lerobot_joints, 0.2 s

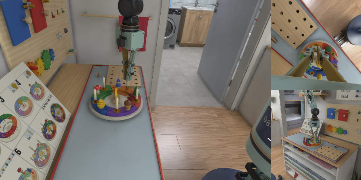R joints 33 48 110 0 21 -73, 642 -402 126, 0 0 -100, -64 77 0, 10. Torso joints 160. Base. Camera 669 435 557, -7 -85 -52, -100 5 6
{"j1.pos": 33.2, "j2.pos": 48.4, "j3.pos": 109.9, "j4.pos": -0.2, "j5.pos": 21.5, "j6.pos": -72.8, "grip.pos": 6, "t1.pos": 159.8, "forward.pos": 0.0, "left.pos": 0.0, "turn_left.pos": 0.0}

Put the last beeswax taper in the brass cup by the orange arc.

{"j1.pos": 33.2, "j2.pos": 48.9, "j3.pos": 109.9, "j4.pos": -0.2, "j5.pos": 21.0, "j6.pos": -72.8, "grip.pos": 3, "t1.pos": 159.7, "forward.pos": 0.1, "left.pos": 0.1, "turn_left.pos": 0.0}
